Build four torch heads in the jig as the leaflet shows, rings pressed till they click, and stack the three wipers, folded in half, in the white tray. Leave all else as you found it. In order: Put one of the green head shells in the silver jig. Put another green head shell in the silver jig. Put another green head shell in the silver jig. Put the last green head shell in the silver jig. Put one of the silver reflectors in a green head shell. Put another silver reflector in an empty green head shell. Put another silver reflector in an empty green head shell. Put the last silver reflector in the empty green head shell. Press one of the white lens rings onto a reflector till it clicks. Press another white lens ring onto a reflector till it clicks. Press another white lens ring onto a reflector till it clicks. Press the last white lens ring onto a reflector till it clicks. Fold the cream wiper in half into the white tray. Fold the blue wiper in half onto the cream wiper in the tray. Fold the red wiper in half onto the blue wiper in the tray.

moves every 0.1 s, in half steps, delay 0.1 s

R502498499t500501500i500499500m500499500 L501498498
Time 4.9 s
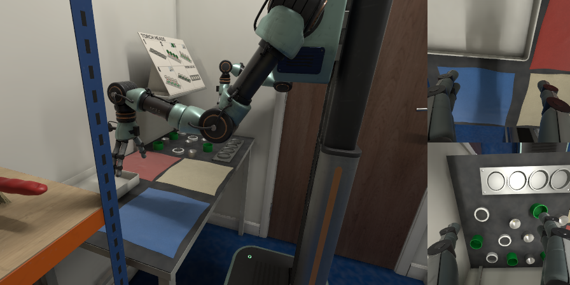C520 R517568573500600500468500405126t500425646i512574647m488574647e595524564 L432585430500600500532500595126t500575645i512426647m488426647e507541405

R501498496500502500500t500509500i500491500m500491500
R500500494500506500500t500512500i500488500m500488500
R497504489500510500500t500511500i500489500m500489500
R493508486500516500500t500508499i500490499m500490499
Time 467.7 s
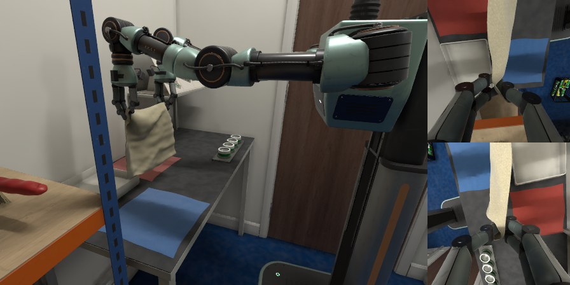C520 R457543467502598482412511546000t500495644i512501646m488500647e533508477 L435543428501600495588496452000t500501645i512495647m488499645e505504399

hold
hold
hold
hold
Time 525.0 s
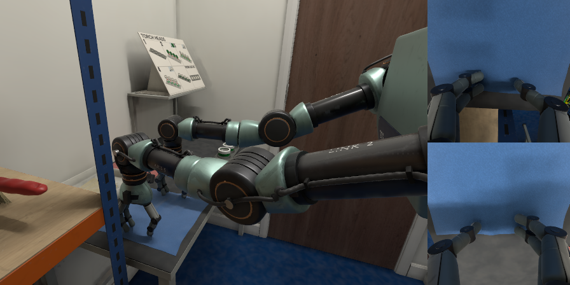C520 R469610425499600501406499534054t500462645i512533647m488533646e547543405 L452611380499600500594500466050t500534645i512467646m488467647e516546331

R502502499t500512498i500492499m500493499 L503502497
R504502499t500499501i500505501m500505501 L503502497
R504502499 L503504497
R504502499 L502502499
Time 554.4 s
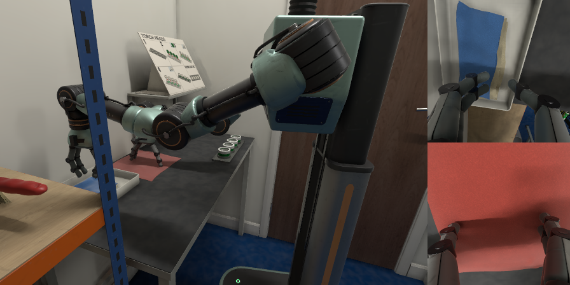C520 R427611493495600502407494536126t500425646i512574647m488574647e509560480 L404587413498600501597502477030t500524646i512477647m488477647e481539387

L507496498500500500500 B466507500
B454509500
Rt500494497 B446510501
Rt500494497 B441510501
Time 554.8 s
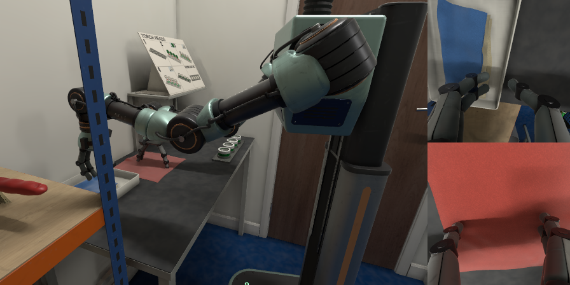C520 R439611488495600502407495536126t500429648i512574647m488574647e522561476 L417587409498600500597502477030t500524646i512477647m488477647e494539383

Rt500494497 B440511500
B443511500
R500498500t500500501 B451509500
B460507501
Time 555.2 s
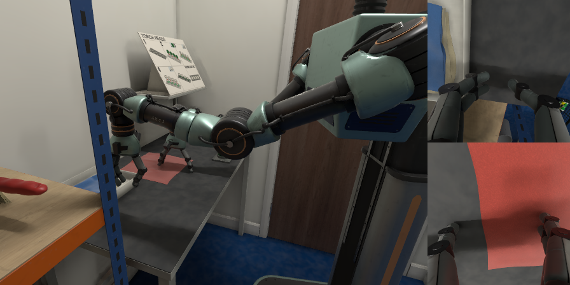C520 R465611480494600502407494536126t500423644i512574647m488574647e547561467 L442586401498600500597502477030t500524646i512477647m488477647e518539374

Rt500502501 B472505501
B486503500
Rt500501500
hold
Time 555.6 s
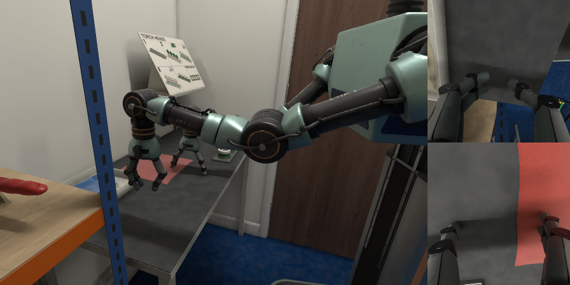C520 R477611475494600503407493536126t500425646i512574647m488574647e559560463 L455586396498600501597502477030t500524646i512477647m488477647e530538369

hold
hold
Rt500503501
Rt500503501
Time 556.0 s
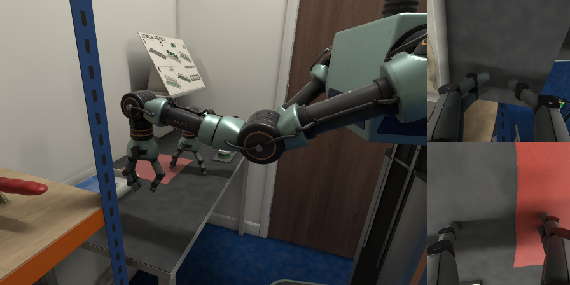C520 R476612476494600502407494536126t500423645i512574647m488574647e559561463 L454587396498600500597502477030t500524646i512477647m488477647e530538370

hold
hold
hold
hold
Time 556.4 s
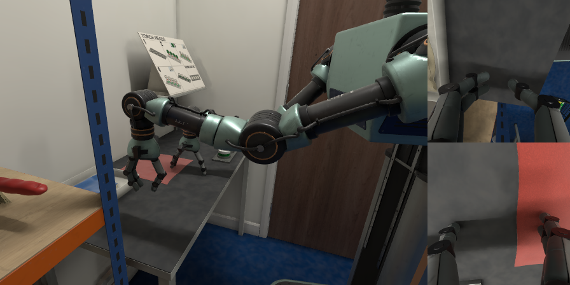C520 R477612476494600502407494536126t500424645i512574647m488574647e559561463 L454587396498600500597502477030t500524646i512477647m488477647e530538370

R500494500500500500500
R496492499499500498500
R492490500498500493500
R490488499498500493500
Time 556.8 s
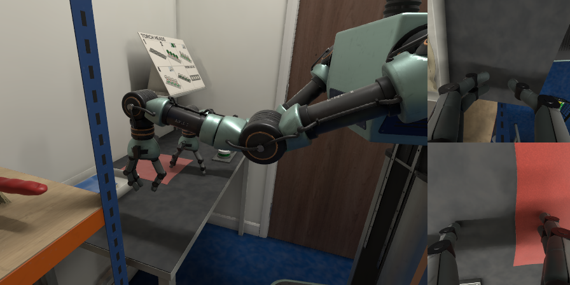C520 R476611476496600502407495536126t500425645i512574647m488574647e558560463 L454587396498600500597502477030t500524646i512477647m488477647e530538370

R485488502498500493500t500499500
R482490504498500493500
R480494507497500495500
R478498506497500495500
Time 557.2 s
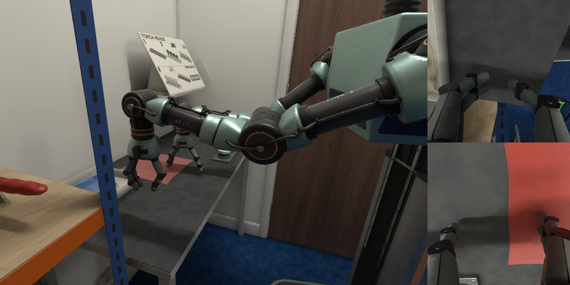C520 R472609476501600500407501536126t500424645i512574647m488574647e552554465 L454587396498600500597502477030t500524646i512477647m488477647e530538370

R480498507
R484498506501500498500
R493502504
R500502500
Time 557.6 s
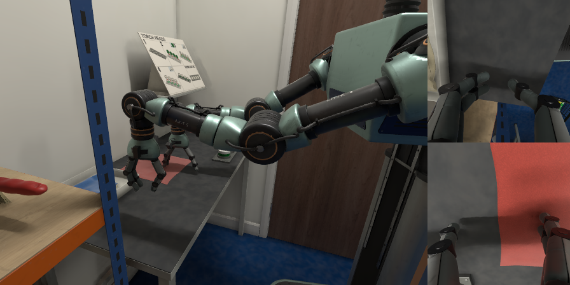C520 R468609478504600499407504536126t500424645i512574647m488574647e545545466 L454587396498600500597502477030t500524646i512477647m488477647e530539370

R502504499t500501500
R502504499
R504504499
R507504498
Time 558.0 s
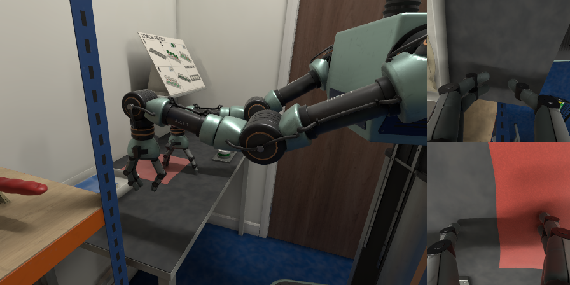C520 R468611478504600499407504536126t500425646i512574647m488574647e544544466 L454587396498600500597502477030t500524646i512477647m488477647e530539370

R512502495
R519500493
R523500492
R525500492
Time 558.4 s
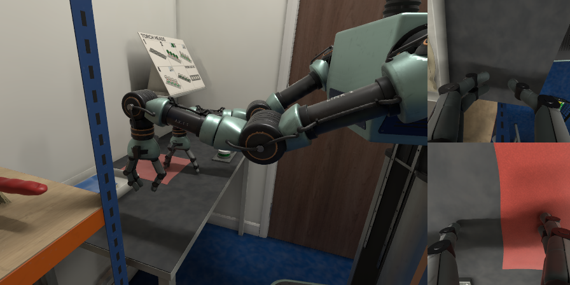C520 R470612477503600499407504536126t500425645i512575646m488575646e546548466 L454587396498600500597502477030t500524646i512477647m488477647e530539370

R525500490i500498501m500498501
R525498490i500497501
R525498490
R525500492i500496501m500497501
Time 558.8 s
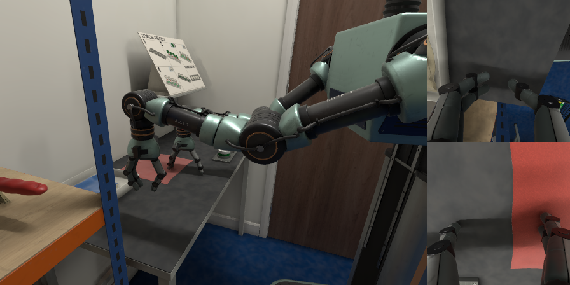C520 R475612476503600499407503536126t500425646i512575646m488575646e551553465 L454587396498600500597502477030t500524646i512477647m488477647e530538370

R525498492
R525498490
R525500490
R523500492
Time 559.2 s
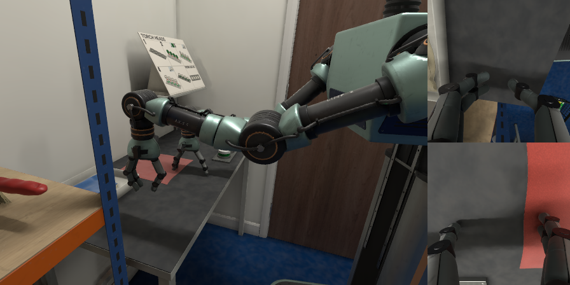C520 R479612474503600499407503536126t500425646i512573647m488574647e556558463 L454587396498600500597502477030t500524646i512477647m488477647e530538370

R523500492
R523500492
R525500492
R525500492
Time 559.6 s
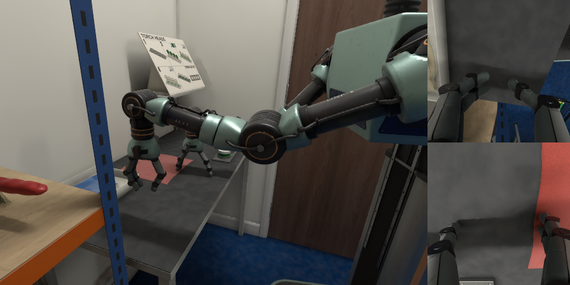C520 R484612472503600499407503536126t500425646i512574646m488574646e560562462 L454587396498600500597502477030t500524646i512477647m488477647e530538370

R518498494i500498501
R514500495
Ri500499501
Rm500499500
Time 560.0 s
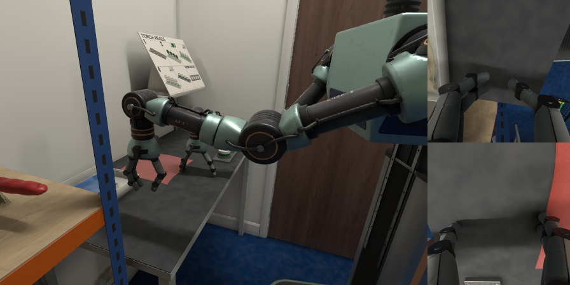C520 R487612471503600499407503536126t500425646i512574647m488574647e564564461 L454587396498600500597502477030t500524646i512477647m488477647e530538370

R502498499
hold
Rt500504500i500495500m500496500
R500496500t500512500i500488500m500488500
R498492501t500512500m500488500
R497486503t500510500i500489500m500489500
R495482503t500507500i500489500m500489500
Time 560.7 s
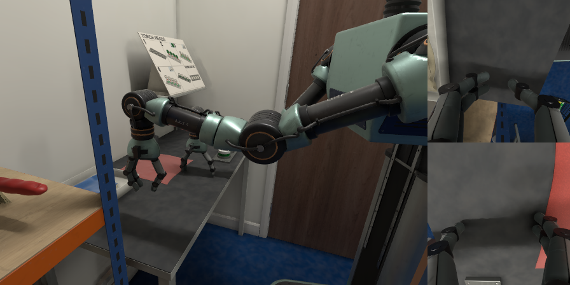C520 R487611471504600499407504536111t500435646i512564647m488563647e563564461 L454587396498600500597502477030t500524646i512477647m488477647e530538370

R486484505t500506500i500489500m500489500
R477488508t500505500i500489500m500489500
R468494512t500506500i500489500m500489500
R459496514t500507500i500490500m500496500
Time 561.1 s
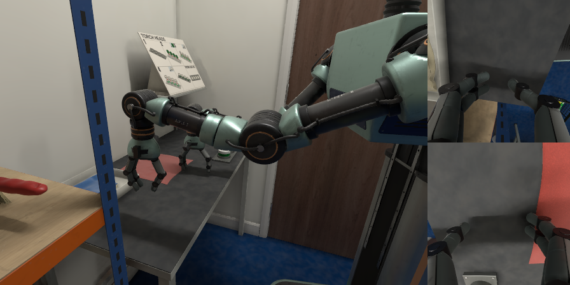C520 R484609473504600499407504536091t500443646i512552647m488551647e560562462 L454587396498600500597502477030t500524646i512477647m488477647e530538370

R457498515499500502500t500508500i500496500m500496500
R455498515t500509500i500496500m500496500
R457498513t500502500i500500499m500499500
R457498513t500505500i500492500m500493500
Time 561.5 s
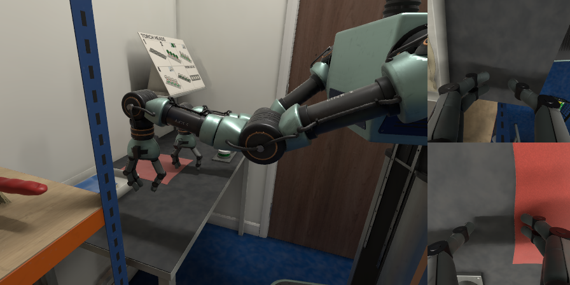C520 R474609476504600499407504536076t500451646i512544647m488545647e551553465 L454587396498600500597502477030t500524646i512477647m488477647e530538370

R465500513t500500499i500499500m500498500
R472500511501500502500t500503499
R486502505t500503500i500498500m500498500
R498502501i500501500m500501500
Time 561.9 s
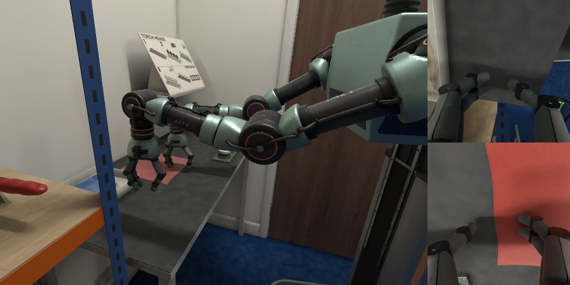C520 R466609479504600499407504536069t500454645i512541647m488541647e542542467 L454587396498600500597502477030t500524646i512477647m488477647e530539370

R504504499t500502500
R504504499
R505506497
R505504497
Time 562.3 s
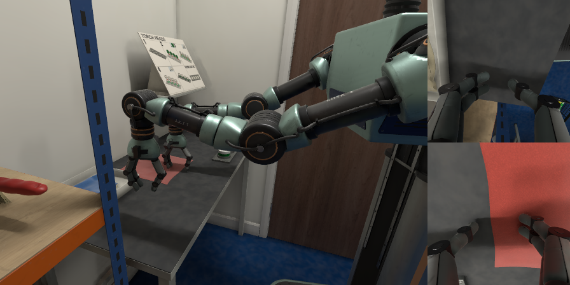C520 R465611479503600499407503536067t500457646i512541647m488541647e542541467 L454587396498600500597502477030t500524646i512477647m488477647e530539370

R509502496
R514500495
R519500493
R520500493
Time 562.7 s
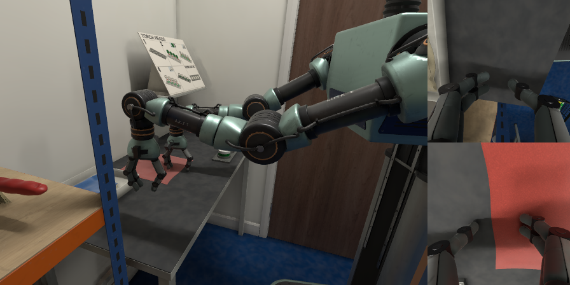C520 R466611479502600500407502536069t500457645i512543647m488543647e543543467 L454587396498600500597502477030t500524646i512477647m488477647e530539370

R520500493
R520500493
R520500493m500497499
R520500493i500498499
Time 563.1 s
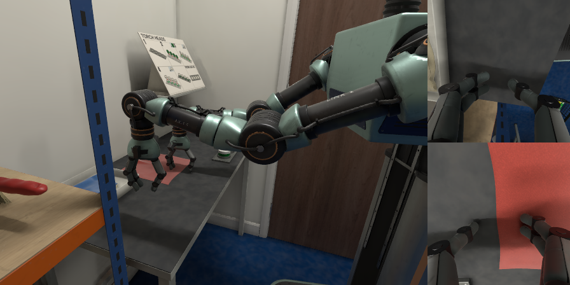C520 R469612478502600500407502536069t500457645i512543647m488544647e547548466 L454587396498600500597502477030t500524646i512477647m488477647e530539370

R520500493
R519500493i500496499
R514498493i500496500m500501501
R512498495
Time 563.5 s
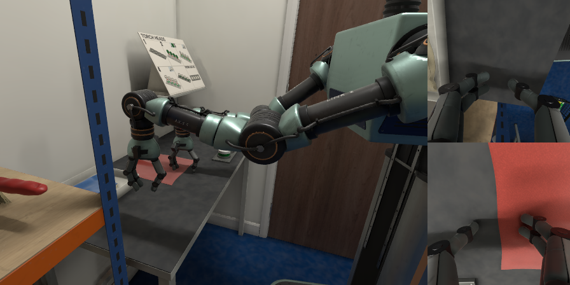C520 R473612476502600500407502536068t500457645i512544646m488541646e551553465 L454587396498600500597502477030t500524646i512477647m488477647e530538370

hold
Ri500501500
Rm500498500
Rm500497500
Rt500504500i500495501m500495500 Lt500504500i500496500m500496500
R503496497t500512500i500488501m500488500
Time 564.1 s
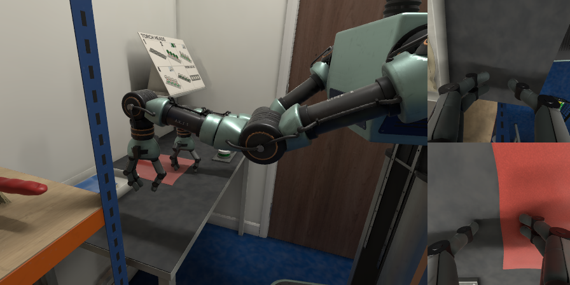C520 R474612476503600500407503536068t500457645i512541646m488544647e552554465 L454587396498600500597502477030t500524646i512477647m488477647e530538370

R501492496t500512500
R500484492t500511500i500489500m500488500
R497476487t500505500i500494500m500495500 L504500499
R494474476500498500500t500503500m500495500 L505504497500498500500
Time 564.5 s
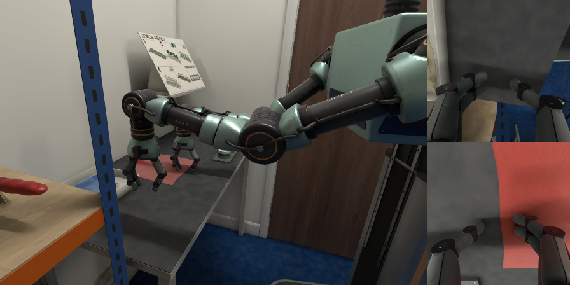C520 R474610475503600499407503536046t500468645i512531647m488533647e551554464 L454587396498600500597502477038t500528646i512473647m488473647e530538370

R491474462500494500500t500502499i500498499m500498499 L506508493501498498500
R489478449498490499500t500507499i500495499m500494499 L506514491501496496500
R485480440498488499500t500502500i500498500m500499500 L507518489501496496500
R484480436500488500500t500504499i500496499m500497499 L507518489501494496500
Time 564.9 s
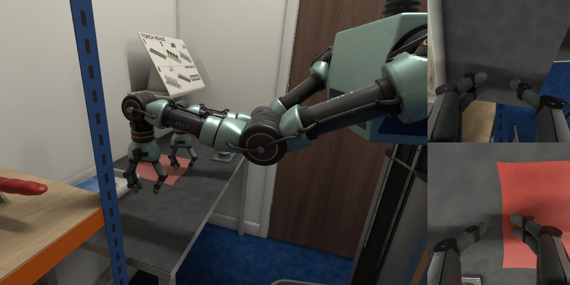C520 R472606468503600499405503532038t500473645i512526646m488528646e549552460 L455589395500600501598501479038t500528646i512473647m488473647e530539369

R486480436500488500500t500497501i500502501m500500501 L509520490499494496500
R486480436498488499500i500502500 L509520490499494498500
R486480438498488499500 L509518490501496498500
R485480440498490499500 L508516492501496496500
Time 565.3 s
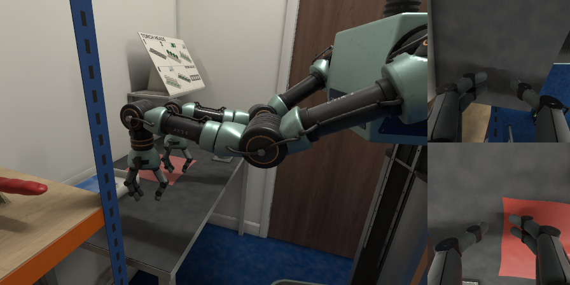C520 R468602454504600498403504523036t500473645i512525647m488527647e546547452 L456594393502600500598498483038t500528646i512473647m488473647e531540368

R486482443498490499500i500501500 L508516492501496496500
R492486459500492500500 L506512493501496498500
R497490472500494500500 L505506495
R499494487
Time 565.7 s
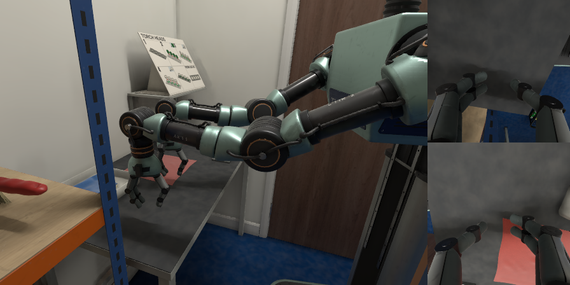C520 R465599442505600498401505516038t500472646i512527646m488527647e542542447 L457598392505600501599495486038t500528646i512473647m488473647e531541366

hold
hold
hold
R504498499 B502496496
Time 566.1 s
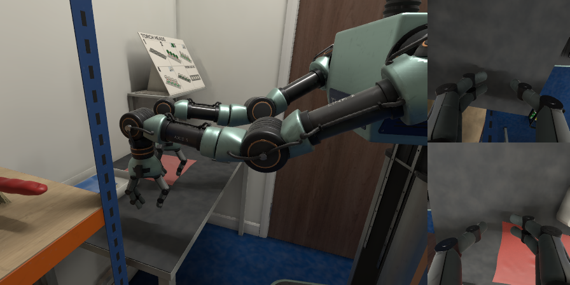C520 R464598440505600498401505515038t500472646i512527646m488527647e541540446 L457598392505600501599495486038t500528646i512473647m488473647e531542366

B506485484
B510470468
L501500511498500499500 B514457455
B516452450
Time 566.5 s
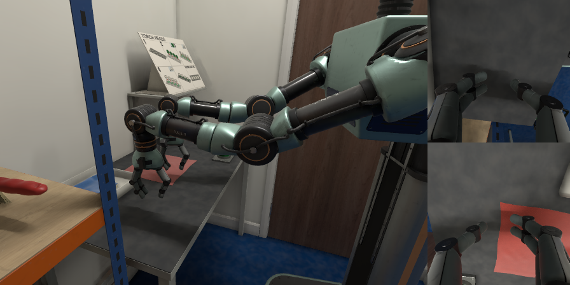C520 R466598458505600499402505521038t500472646i512527646m488527647e543540456 L456598410505600502598495480038t500528646i512473647m488473647e528541377

B516453450
B514459456
B509473471
B503488487
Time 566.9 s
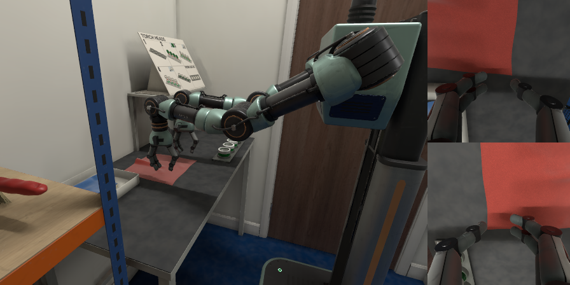C520 R473599501504600496406505535038t500472646i512527646m488527647e549541487 L456598455505600499594495466038t500528646i512473647m488473647e523541411

hold
hold
hold
hold
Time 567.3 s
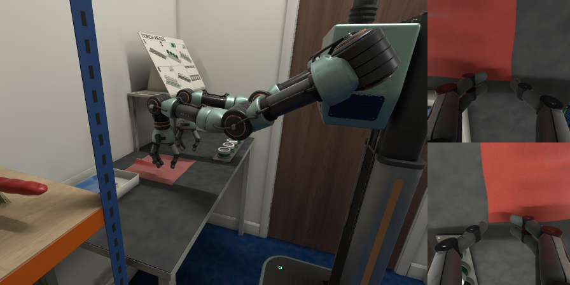C520 R474598501504600497407505535038t500472646i512527646m488527647e551541491 L457598455505600500594495465038t500528646i512473647m488473647e523542416

hold
hold
hold
hold
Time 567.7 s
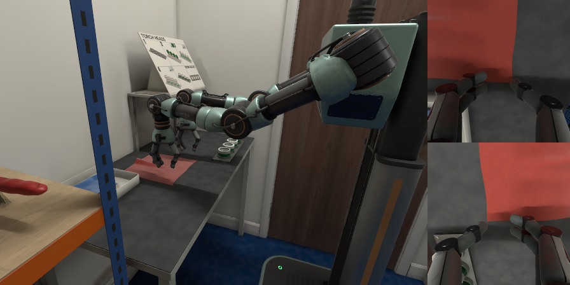C520 R474598503504600497407505536038t500472646i512527646m488527647e551540492 L457598457505600500594495465038t500528646i512473647m488473647e523541416

hold
R502504501 L502504499
R501510498 L502510499
R501518498502500501500 L501518496499500502500
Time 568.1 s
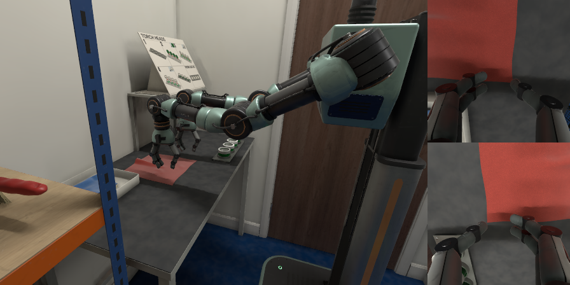C520 R474599503504600497407505535038t500472646i512527646m488527647e551540492 L457599457505600500594495465038t500528646i512473647m488473647e523541416

R499524496 L501524496498498501500
R497528495502498501500 L501528496498498501500
R497528495 L499528496
R499524496 L499526496499500502500
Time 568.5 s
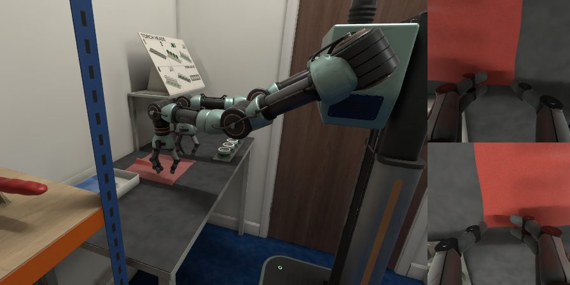C520 R473605502504600498406505535038t500472646i512527646m488527647e550539492 L456605456504600499594495466038t500528646i512473647m488473647e523541416

R501520496501500502500 L501520498
R502514499 L502514499499500502500
R502510499 L504508499
R504504501 L504506499
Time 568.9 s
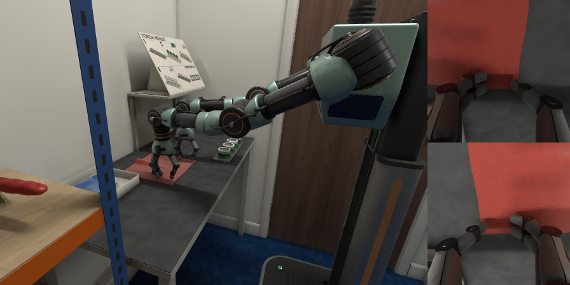C520 R472610502504600499406504535038t500472646i512527646m488527647e549537492 L456610456504600498594496466038t500528646i512473647m488473647e522540416

R504504499 L502506499
R504506499 L503504497
R504504499 L505504497
L504504499
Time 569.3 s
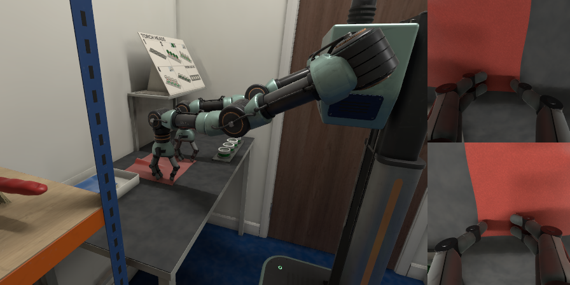C520 R472611502504600499406504535038t500472646i512527646m488527647e548535493 L456611456504600498594496466038t500528646i512473647m488473647e521540416

R506500500 L502502499
hold
hold
B499500500
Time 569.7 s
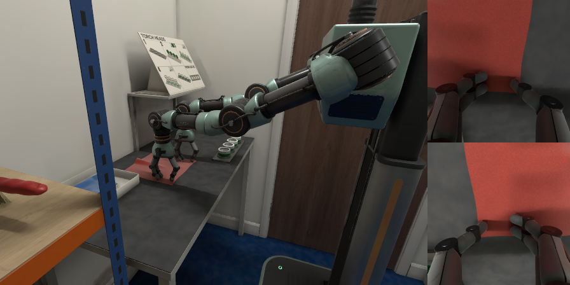C520 R472612502503600499406503535037t500472646i512527646m488527647e547534493 L456612456503600498594496466037t500528646i512473646m488473646e521539416

B490500500
R507500498 B476499500
B463499500
Rm500494499 B459499500
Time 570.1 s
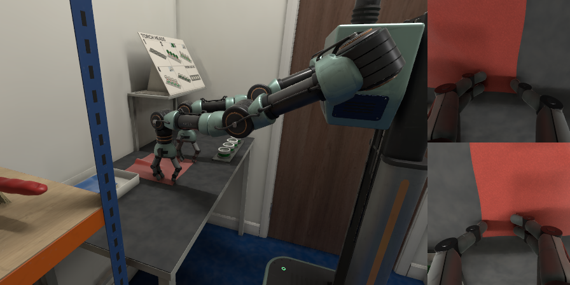C520 R476611500502600499406503535041t500472646i512527646m488534647e551534492 L460612454502600498594497466042t500528646i512472647m488466647e525539414

Rm500491498 Li500501500m500508499 B466499500
Rm500492498 Lm500507499 B482499500
Rm500497500
Rm500500501 Lm500501500
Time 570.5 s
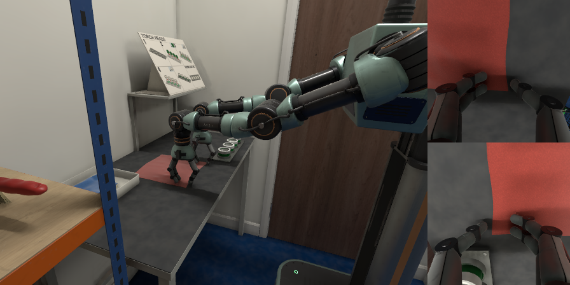C520 R491611495502600499406503535037t500472646i512527646m488526646e565534487 L475611449503600498594497466038t500528646i512473647m488474646e539539410

Lm500499500
Rm500505501 Li500496501
Ri500504502m500507502 Li500494502m500493502
Ri500504501m500507501 Li500494502m500494502
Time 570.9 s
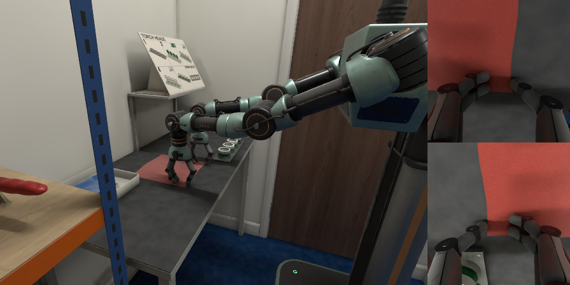C520 R489612496503600499406503535035t500472646i512525646m488524646e564534488 L473612450503600498594496466035t500528646i512476646m488476646e538539410

Rm500506501 Li500495501m500495501
Ri500503501 Li500495501m500495501
Rm500505501 Li500495501m500495501
R504498499i500504501 L502498499i500495501m500495501
Li500495501 B499500500
Lm500496501 B490500500
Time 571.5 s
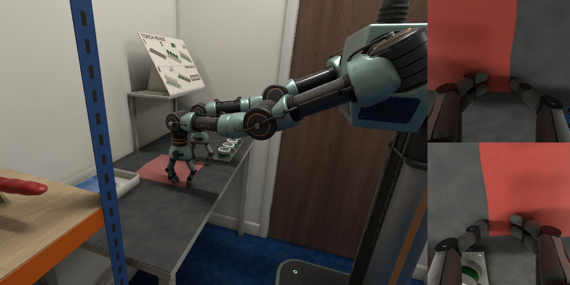C520 R489612496503600499406503535038t500472646i512526647m488527646e564534487 L473612450503600498594496466038t500528646i512473647m488473647e538539410

R504498499 B475499500
Lm500498501 B462499500
Ri500498500m500497501 Li500501500m500505500 B459499500
Ri500497500m500493501 Li500503500m500510500 B465499499
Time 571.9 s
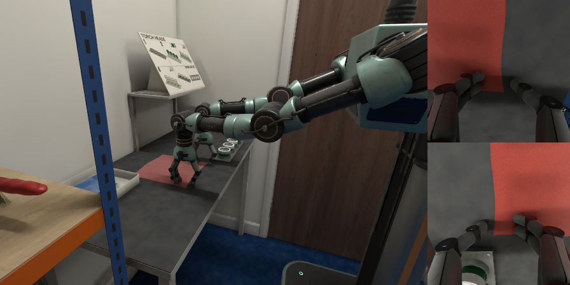C520 R496611494503600499406503535044t500472646i512532647m488535647e573534484 L480612448503600498594497466046t500528646i512469647m488462648e547540407

Ri500497499m500493500 Li500504499m500509499 B480499499
Ri500497499m500496499 Lm500505499
hold
Rm500499499
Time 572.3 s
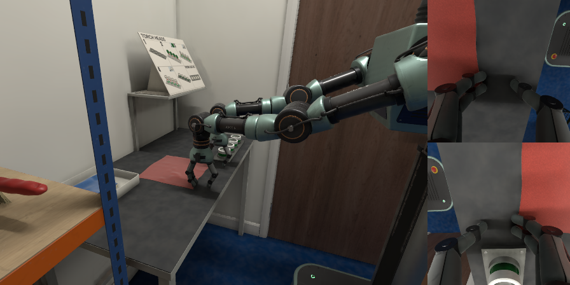C520 R509611490503600499406503535039t500472646i512528647m488528648e583534482 L492611444503600498594497466039t500528646i512472647m488473647e556539404

Lm500497501
Rm500504501 Lm500494501
Rm500504501 Lm500494501
Rm500503501
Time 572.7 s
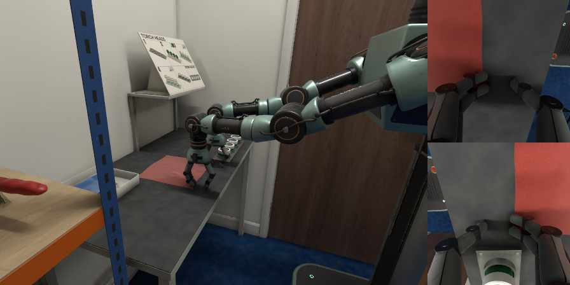C520 R507612490503600499406503535037t500472646i512526646m488525646e582534482 L491612444503600498594496466037t500528646i512474646m488475646e556539404

Rm500503501
hold
Rm500504501 Lm500497501
R504494499 L502494499
R504490499 L502490499
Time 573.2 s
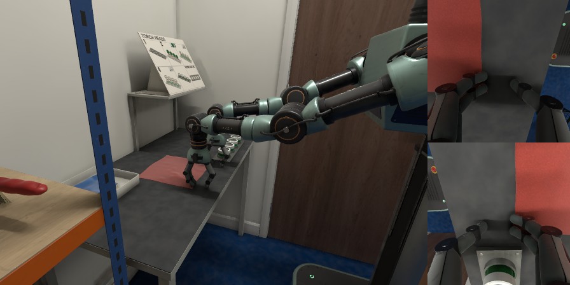C520 R507612490503600499406504535037t500472646i512527646m488526647e582534482 L491612444503600498594496466038t500528646i512473646m488473646e556539404

R506482500m500502500 L502482499
R506474500m500499500 L505474497m500501500
R506464500m500498499 L507464498
R506452502 L506454500
